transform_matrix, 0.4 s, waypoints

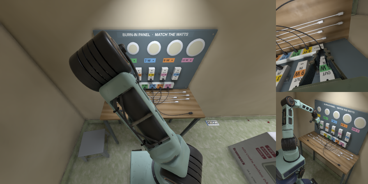R 602 226 182, 37 0 -93, 0 100 0, 16. Base. Camera 0 133 683, 69 -1 -72, -2 -100 0
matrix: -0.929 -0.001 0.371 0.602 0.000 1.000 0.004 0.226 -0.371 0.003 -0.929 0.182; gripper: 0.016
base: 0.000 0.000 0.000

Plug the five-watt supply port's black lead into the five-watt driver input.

matrix: -0.928 0.000 0.374 0.610 0.002 1.000 0.005 0.225 -0.374 0.005 -0.928 0.182; gripper: 0.008
